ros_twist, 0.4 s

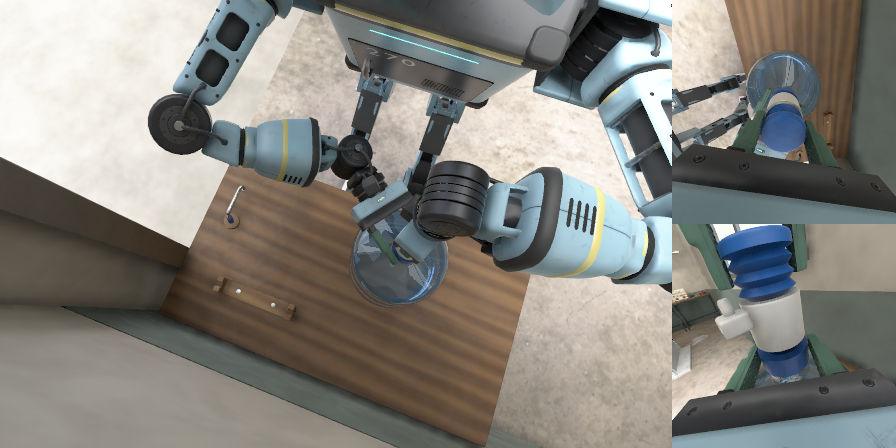R 407 98 322, 60 79 -13, 79 -61 2, 63. L 407 98 416, 1 1 -100, 92 -39 0, 53. Base. Camera 578 15 1053, -22 -8 -97, -34 94 0

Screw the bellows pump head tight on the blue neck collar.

right_twist: {linear: {x: 0.000, y: 0.001, z: 0.000}, angular: {x: 0.00, y: 0.00, z: 0.00}}
right_gripper: {position: 0.048}
left_twist: {linear: {x: 0.000, y: 0.000, z: -0.011}, angular: {x: 0.00, y: 0.00, z: 0.00}}
left_gripper: {position: 0.049}
cmd_vel: {linear: {x: 0.000, y: 0.000}, angular: {z: 0.000}}
